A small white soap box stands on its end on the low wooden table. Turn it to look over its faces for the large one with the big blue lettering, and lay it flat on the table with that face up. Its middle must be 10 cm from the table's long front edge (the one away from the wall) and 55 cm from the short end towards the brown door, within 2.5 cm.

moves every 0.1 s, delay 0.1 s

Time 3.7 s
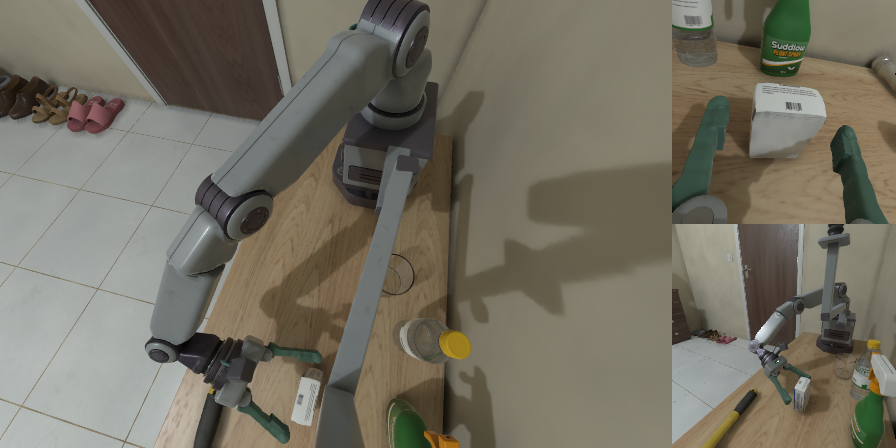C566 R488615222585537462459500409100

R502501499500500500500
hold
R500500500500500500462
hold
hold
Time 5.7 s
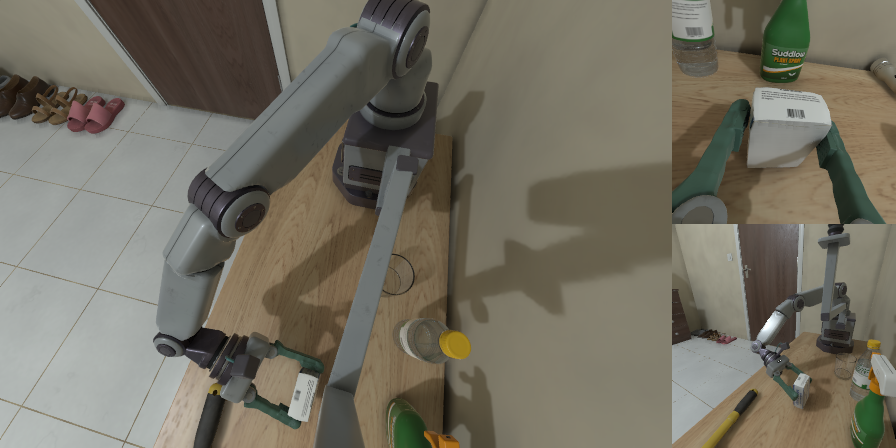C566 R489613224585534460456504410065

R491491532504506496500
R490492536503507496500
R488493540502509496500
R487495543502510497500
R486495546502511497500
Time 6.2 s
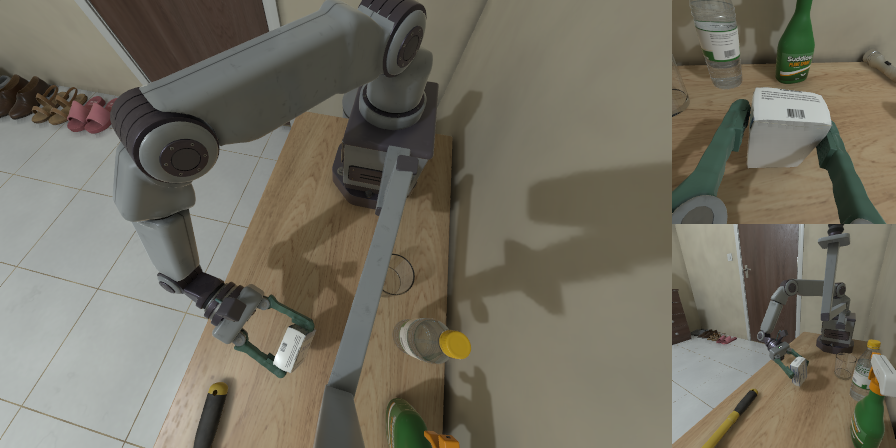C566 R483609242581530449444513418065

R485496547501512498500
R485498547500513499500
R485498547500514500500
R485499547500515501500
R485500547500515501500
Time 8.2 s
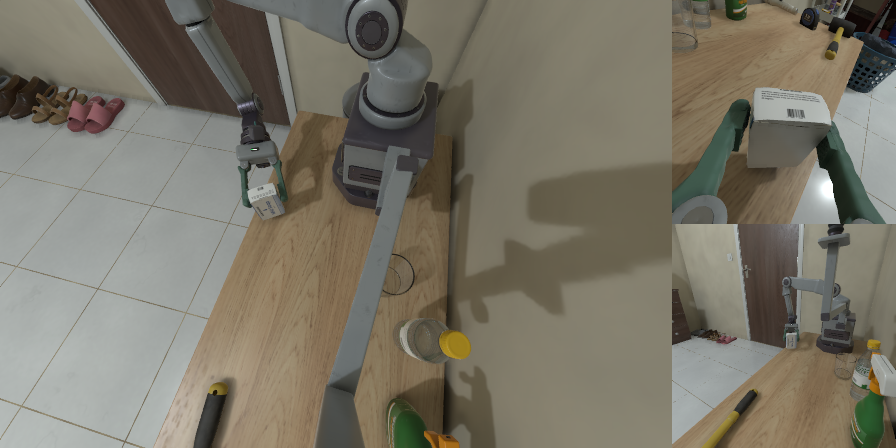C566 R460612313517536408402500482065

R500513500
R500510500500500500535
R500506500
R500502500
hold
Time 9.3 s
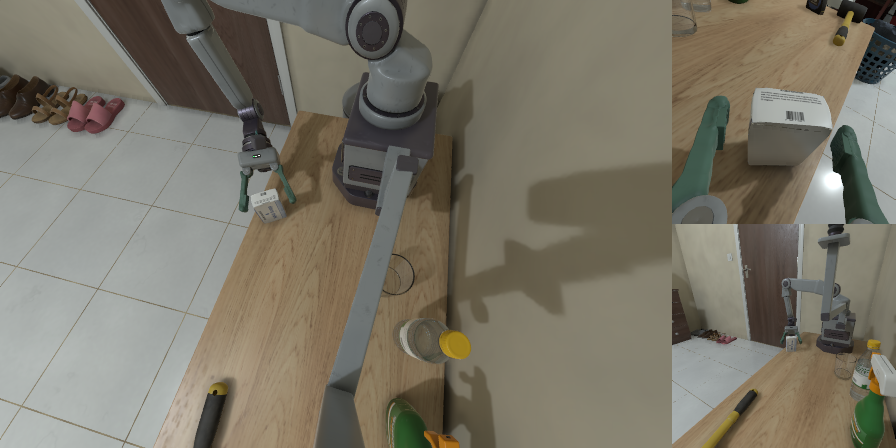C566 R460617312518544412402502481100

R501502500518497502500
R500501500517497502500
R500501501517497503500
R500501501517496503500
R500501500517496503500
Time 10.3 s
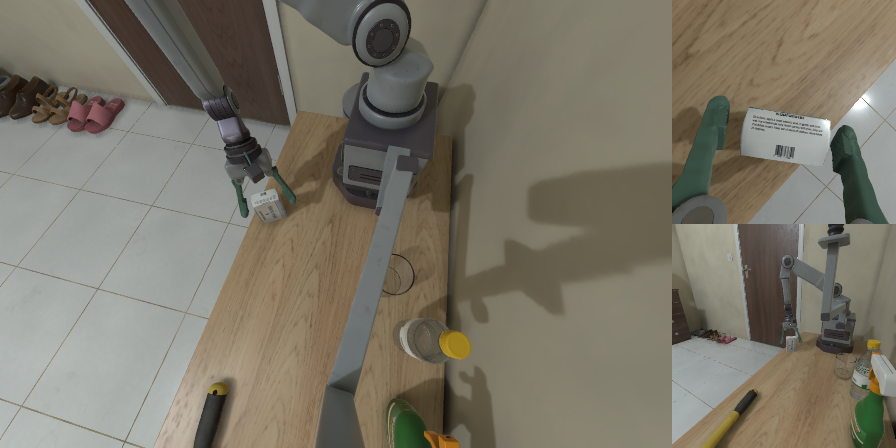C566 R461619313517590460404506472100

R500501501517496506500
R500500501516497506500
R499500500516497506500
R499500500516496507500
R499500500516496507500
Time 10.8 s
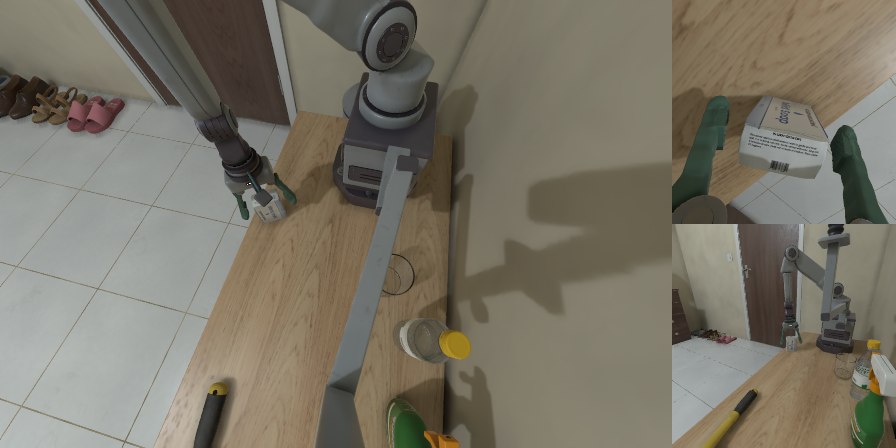C566 R461619313509599491405506468100

R499499501516497507500
R499499501516497508500
R500499500516497508500
R500499500516498508500
R499499500516498508500
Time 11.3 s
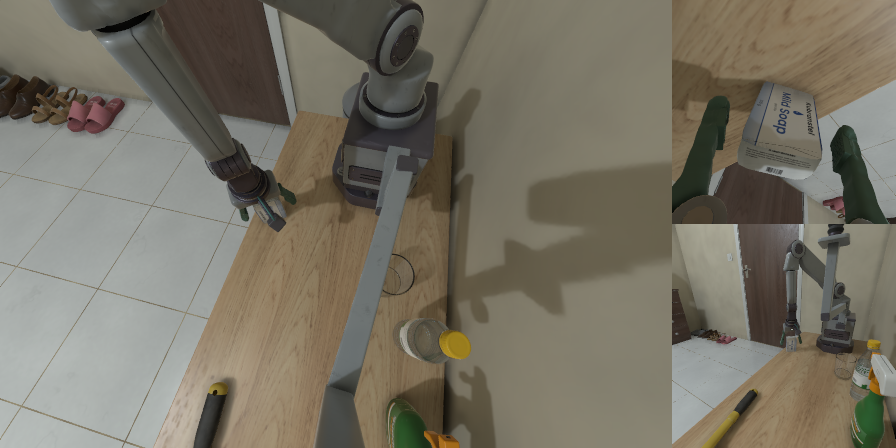C566 R461619313494597522407503464100

R499499500514498507500
R500499500511499506500
R500499500506499504500
hold
R500500500500500500500
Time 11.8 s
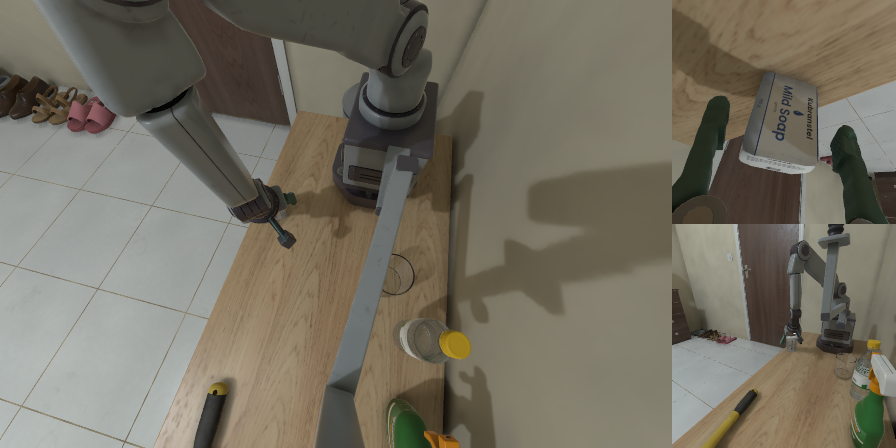C566 R461618313482588543408500462100

hold
hold
R500500500500500500460
hold
hold
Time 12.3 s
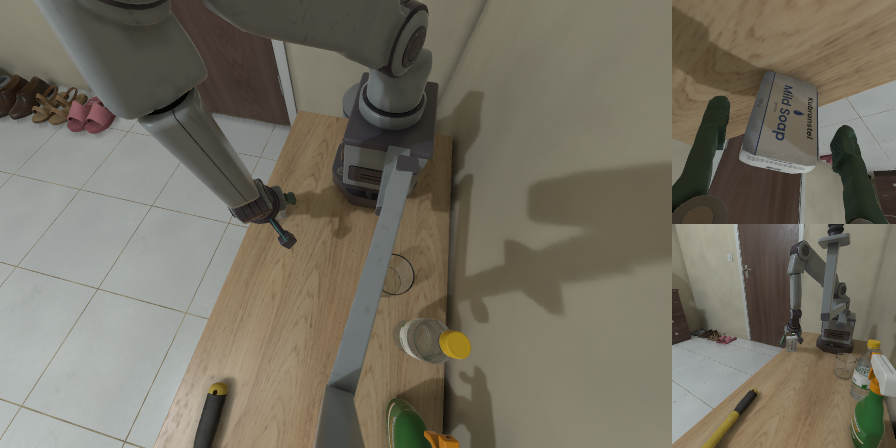C566 R461618313482588543408500462096

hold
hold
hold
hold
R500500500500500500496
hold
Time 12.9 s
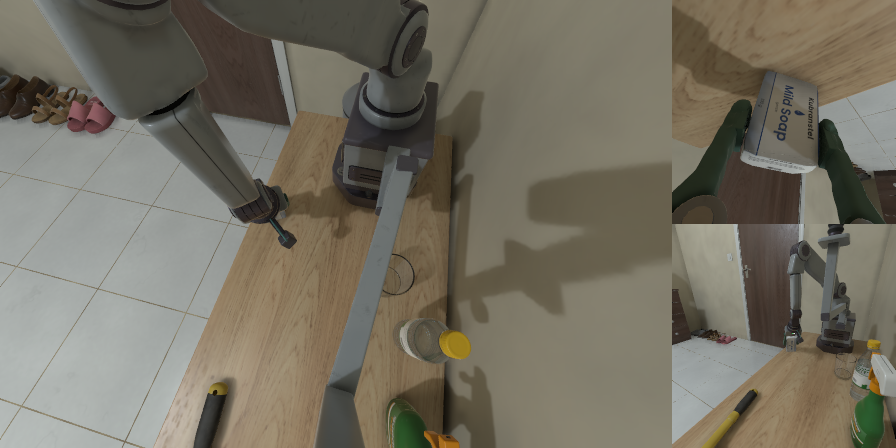C566 R461618313482588543408500462063

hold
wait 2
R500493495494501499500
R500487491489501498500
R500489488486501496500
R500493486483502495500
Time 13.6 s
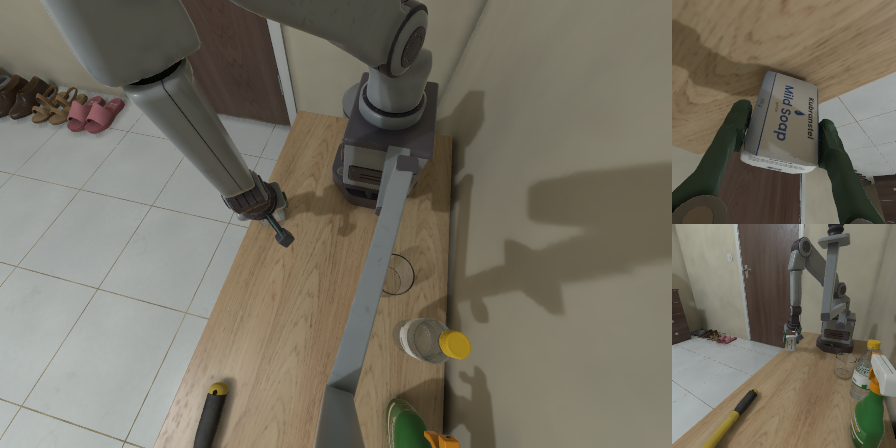C566 R461615311484592536407498462063

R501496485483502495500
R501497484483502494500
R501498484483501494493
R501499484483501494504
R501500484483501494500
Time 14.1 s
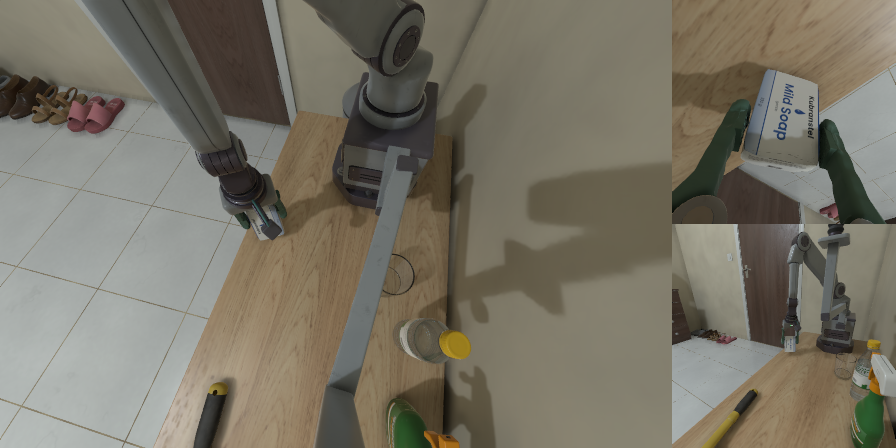C566 R461613303494600505406496466065

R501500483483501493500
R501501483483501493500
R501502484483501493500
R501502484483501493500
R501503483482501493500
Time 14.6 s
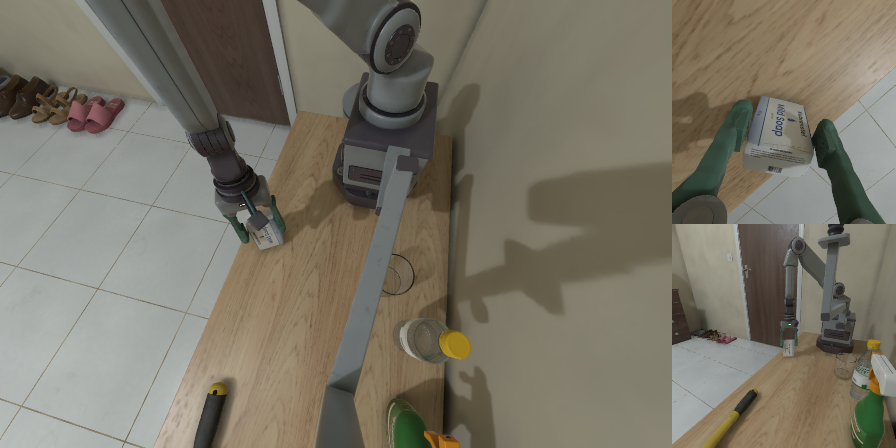C566 R461613294506596474405498469062

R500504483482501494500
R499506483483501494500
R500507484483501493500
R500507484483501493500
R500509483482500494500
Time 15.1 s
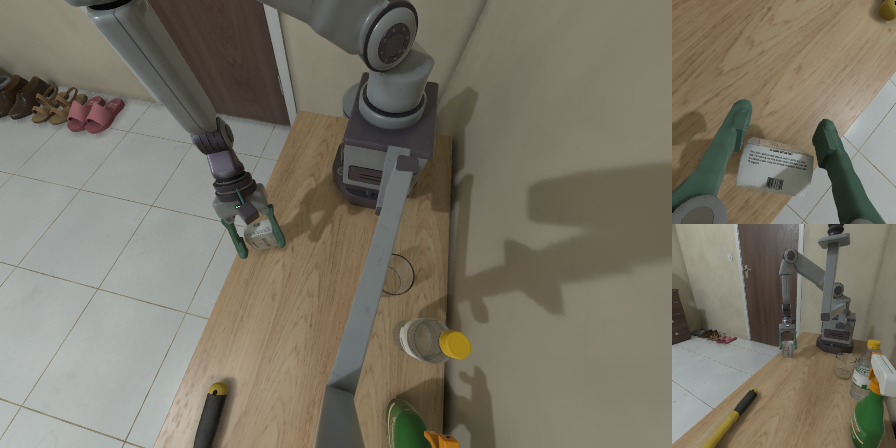C566 R462613285517581444404500471063

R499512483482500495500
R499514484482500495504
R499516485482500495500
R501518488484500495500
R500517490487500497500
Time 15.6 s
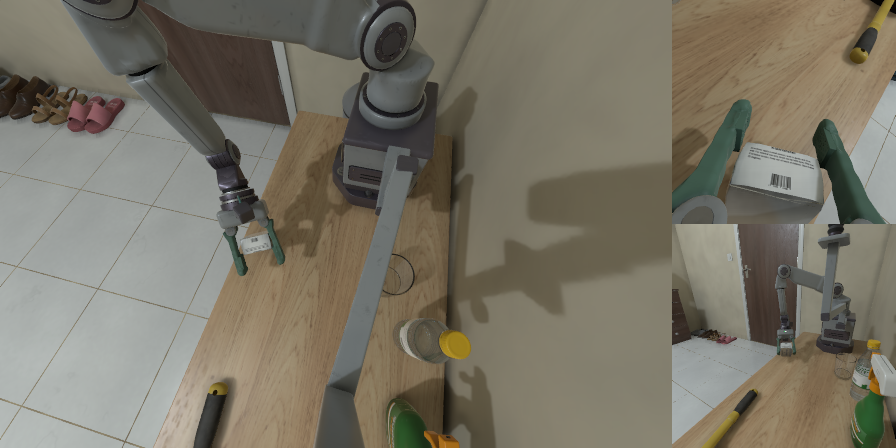C566 R462616276524557422404501471063

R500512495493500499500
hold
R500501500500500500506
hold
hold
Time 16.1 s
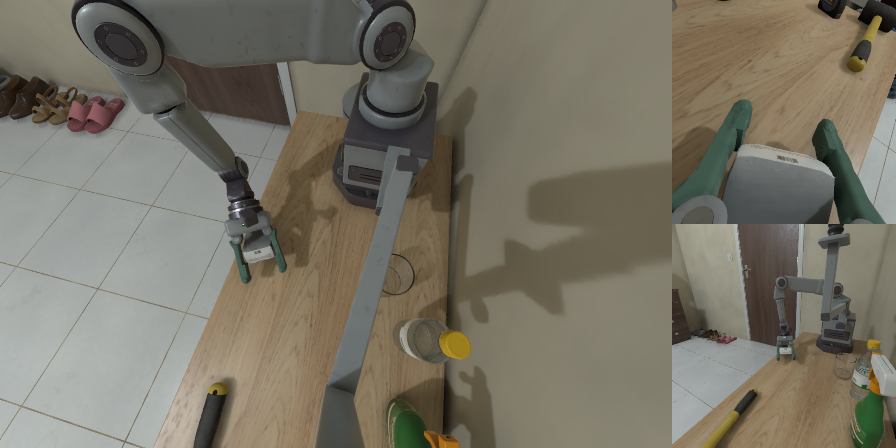C566 R462621274526547416404500471062

hold
hold
R499494504
R497488508
R496485512
R495485515
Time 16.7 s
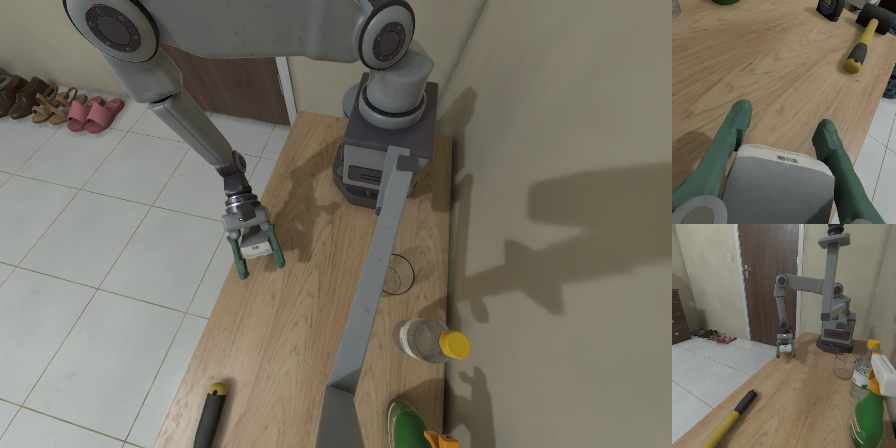C566 R462618275526547416404500471062

R495487517
R495490518
R495493517
R495496515
R495499513
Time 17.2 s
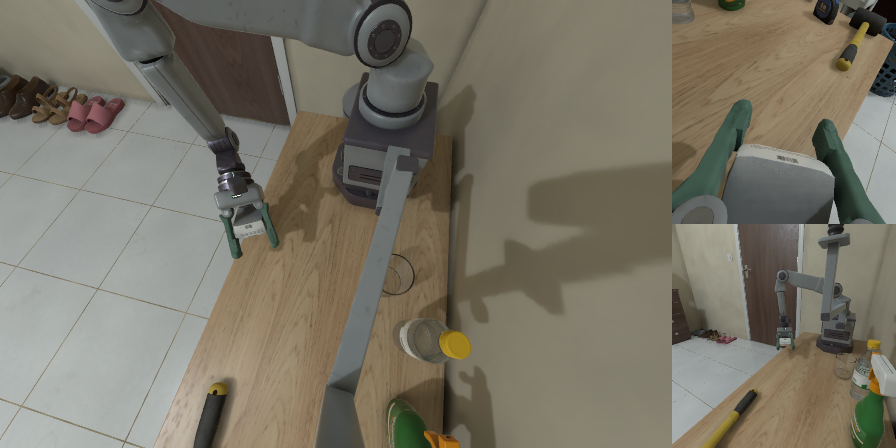C566 R459612285526547416404500471062

R496500511
R499500506
hold
hold
hold
R502490502496498498500
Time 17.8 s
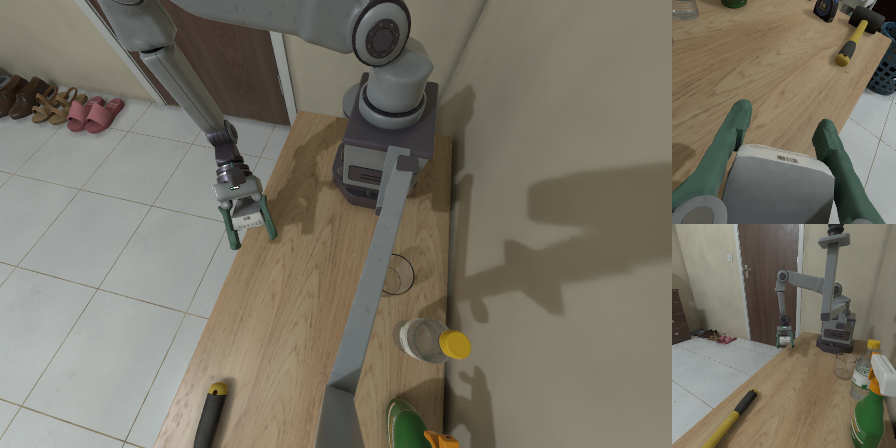C566 R457612289526547416404500471062

R505481506493495496500
R507481508490492494500
R509485509488491493500
R510489510487490492500
R510491511487490492500
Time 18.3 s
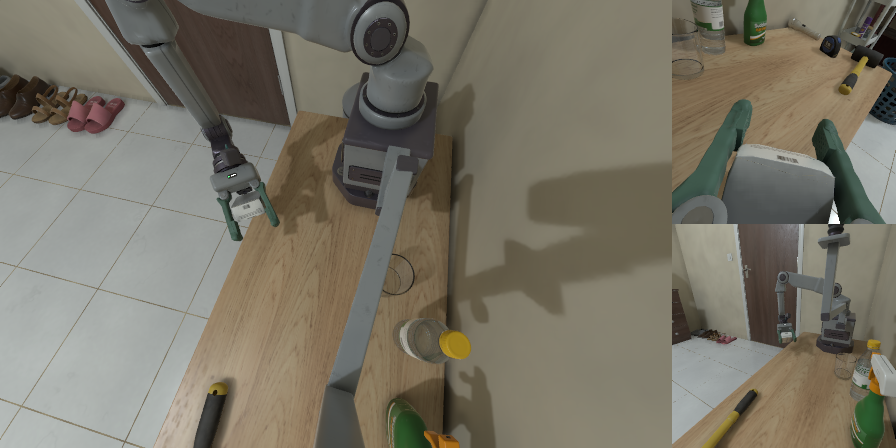C566 R461604293540529413409503459062

R510493511487490492500
R509495511488491492500
R509496511488491492500
R510497511487490492500
R510498512487490492500
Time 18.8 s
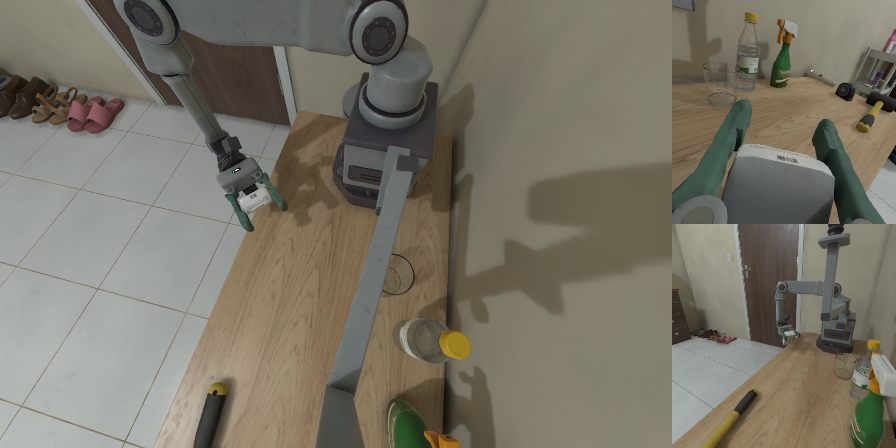C566 R466601299558501419419505442062

R509499511488491492500
R508501510489492493500
R507503508491493494500
R506505506493494496500
R505507505495496497500
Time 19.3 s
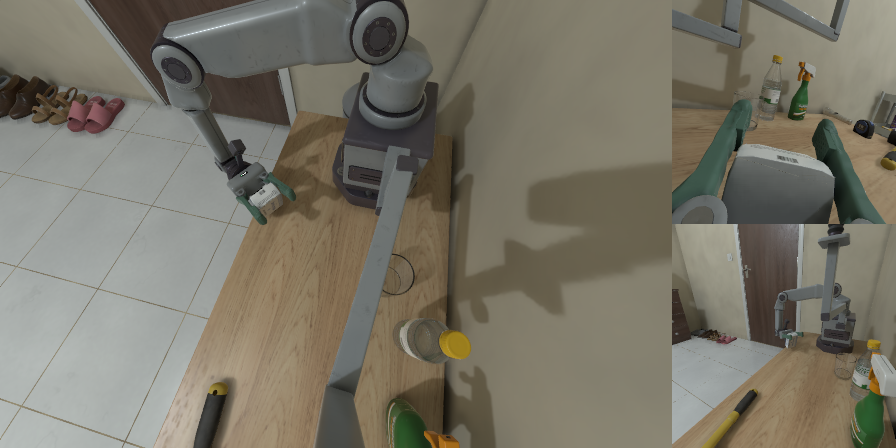C566 R470601304569477431429502429062

R502508503497498499500
R500509501
R500508499
R500507500
R498503502
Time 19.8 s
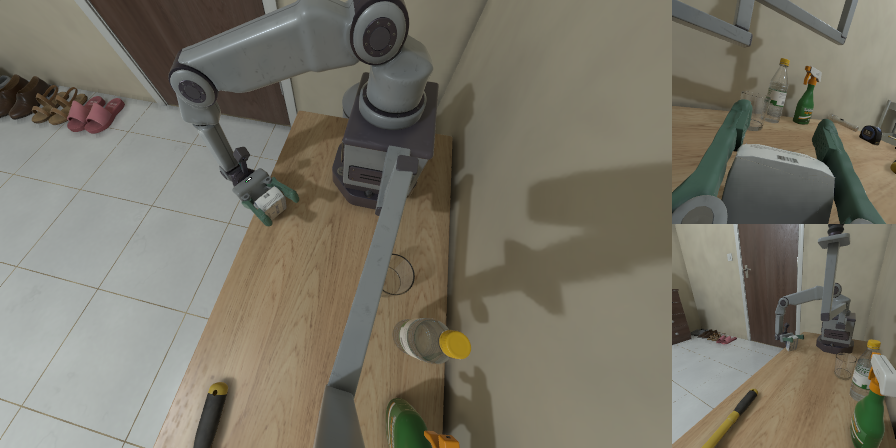C566 R471605306570473434432499427062

R495503504
R493503506
R493503506
R493503505
R494503504
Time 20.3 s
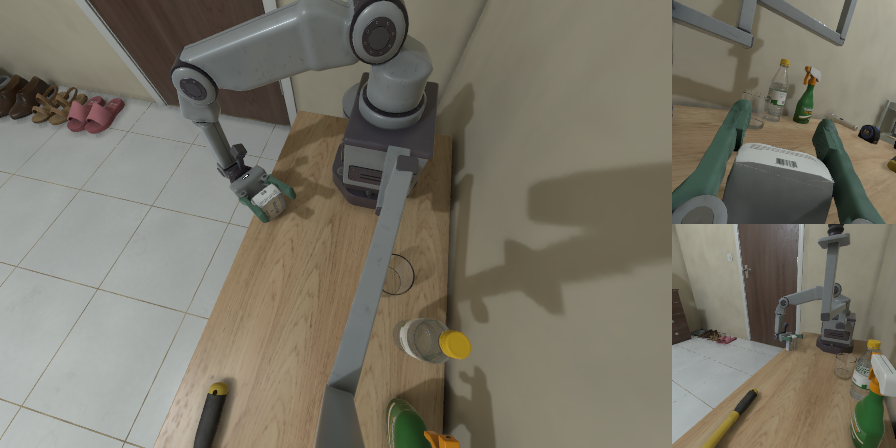C566 R469605308571473435432499427063

hold
hold
hold
R499503500500501500538
hold
hold
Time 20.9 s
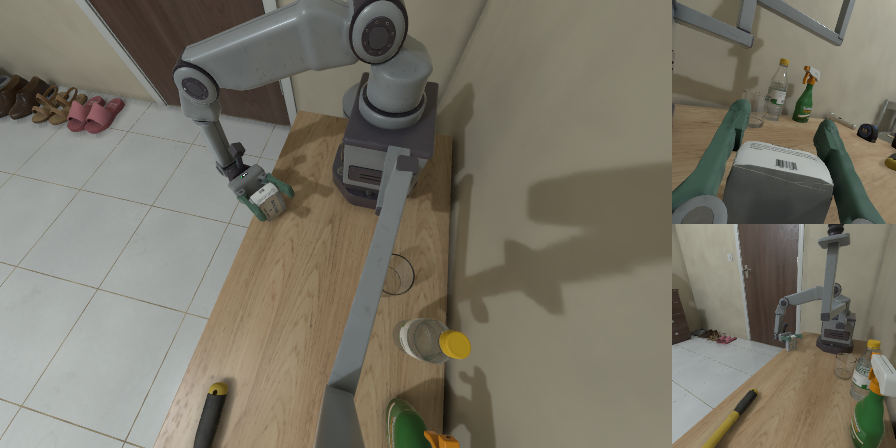C566 R468606309570473434431499427065

hold
hold
hold
R500497500503501500500
R500493499508503501500
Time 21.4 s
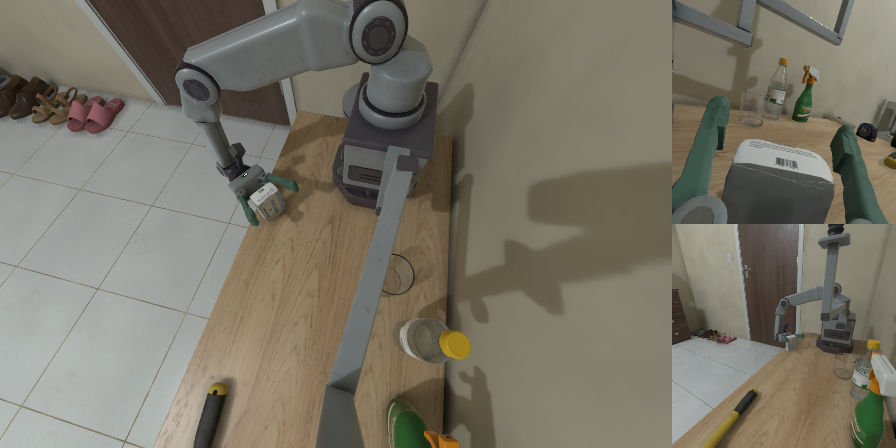C566 R468606309570473434431500428100

R499493499513505503500
R498496500515506504500
R499499500516506505500
R499501500517505507500
R499502500517503507500
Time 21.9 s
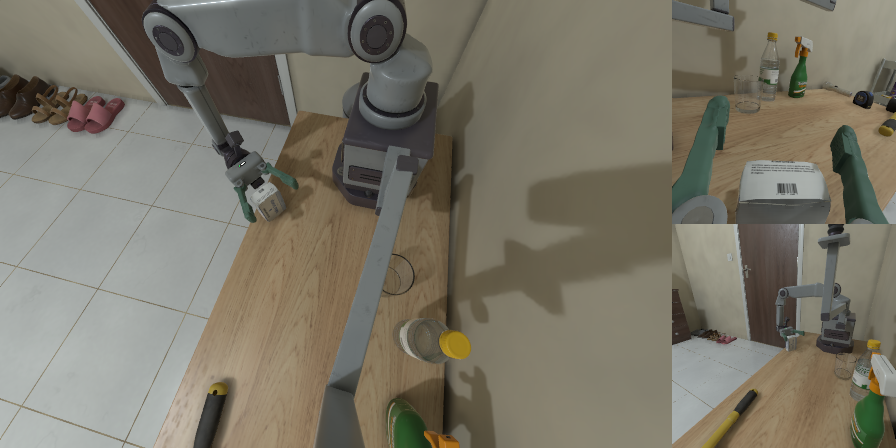C566 R468604308563497423424513437100

R499502500517502507500
R499503501517502508500
R499504501516502509500
R499504501516501509500
R498504501516500509500
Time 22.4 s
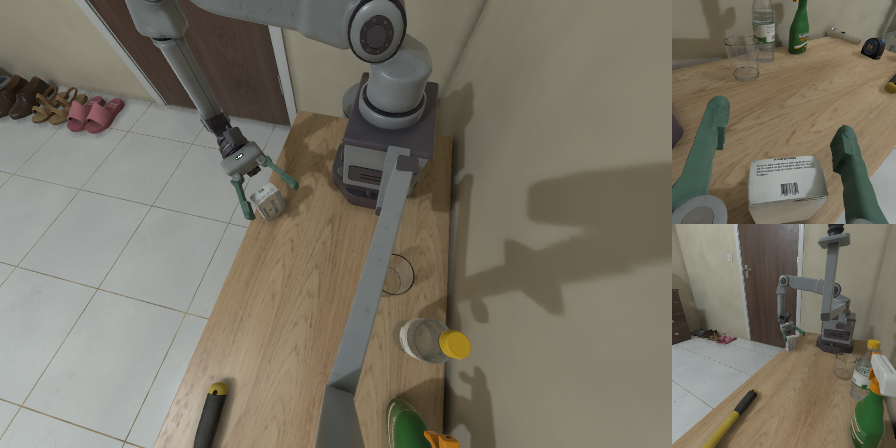C566 R467605309557531424418519446100

R498504501516500509500
R499504501516500509500
R499504502516499510500
R499505502515498510500
R498505502515498511500
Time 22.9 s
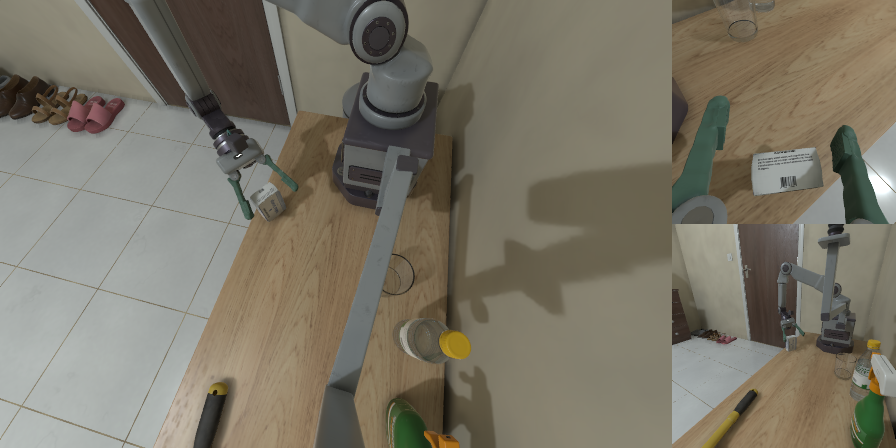C566 R467608309549562439415520452100

R498505502515498511500
R498504502515497511500
R498505502514497511500
R498505502514497512500
R498505502514496512500
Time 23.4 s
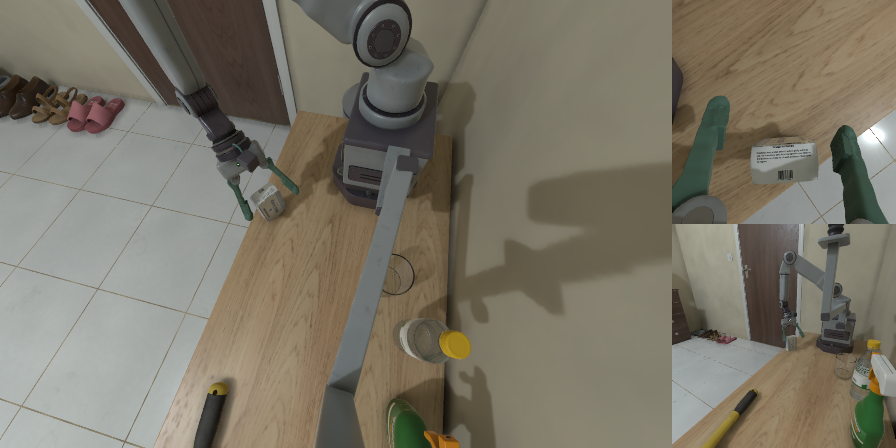C566 R466611311536585461413515453100

R498505503514496512500
R498505503513496512500
R498505503513495512500
R498505502513494512500
R497505502513494512500
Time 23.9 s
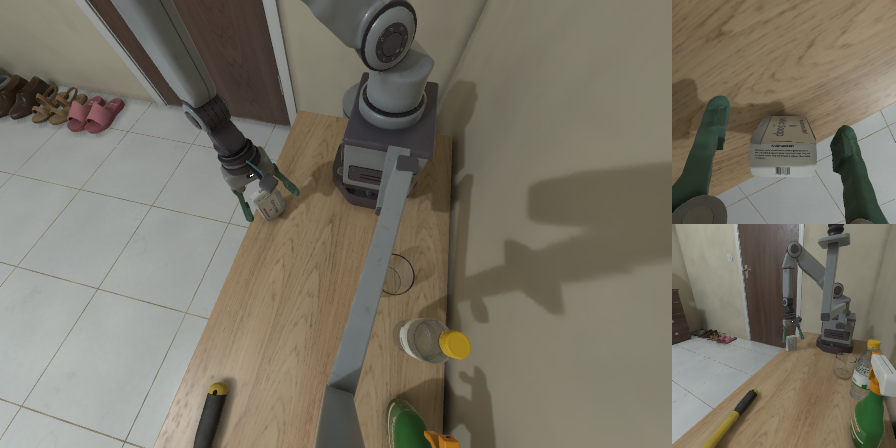C566 R465614312517598487415508448100

R497506503513494512500
R497506503513494512500
R498506503512493512500
R497506503512492512500
R497507503512492512500
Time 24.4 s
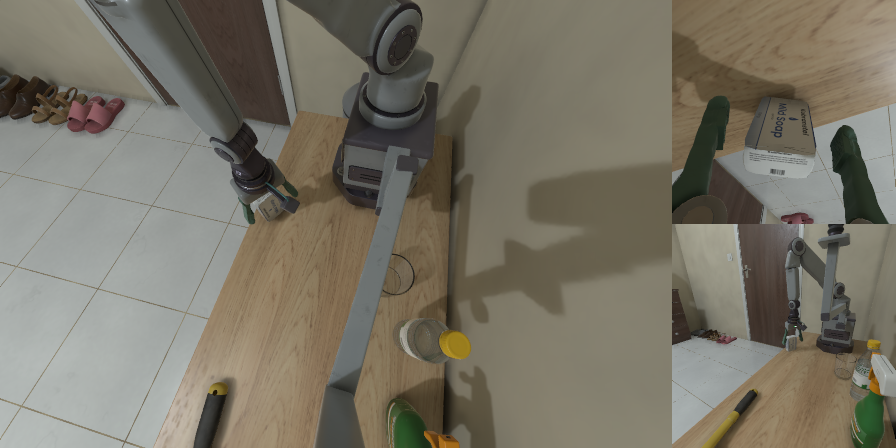C566 R463617314494599512421502439100

R497507503511493512500
R496508503511492512500
R495510504510493511500
R495512504509494509500
R496510503506496506500
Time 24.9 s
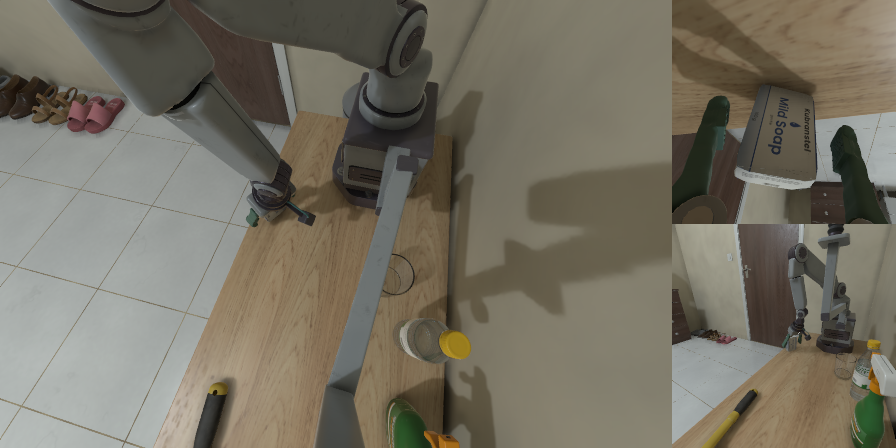C566 R461622316470591529429500429100

R498505502
hold
R500500500500500500500
hold
R500500500500500500460
R500500500500500500460
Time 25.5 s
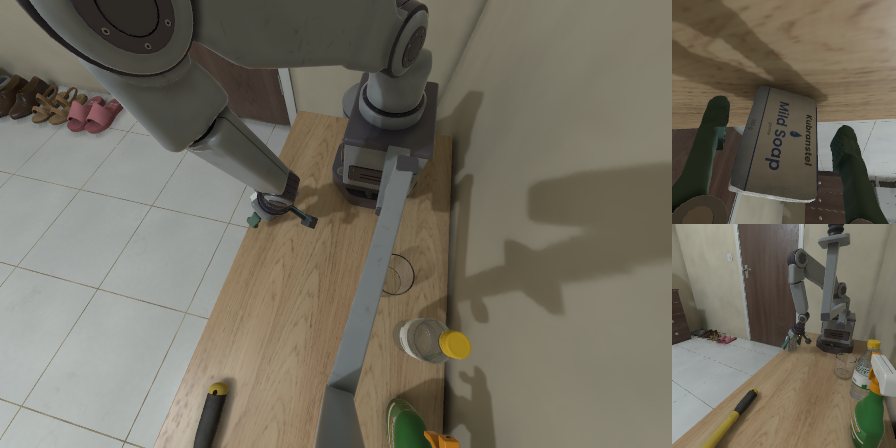C566 R460624316466588532431500427100

R500500500500500500460
hold
hold
hold
hold
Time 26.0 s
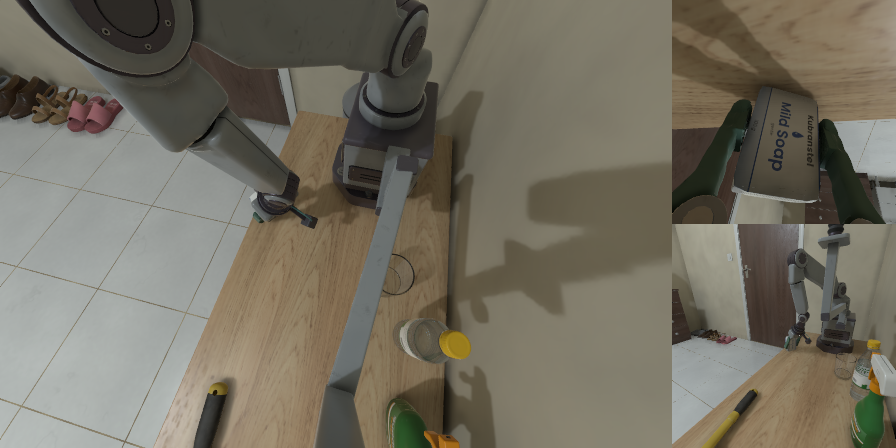C566 R460624316466588532431500427063

R500500500500500500496
hold
hold
R501492495496502497500
R501485488491505494500
R501486484489506492500
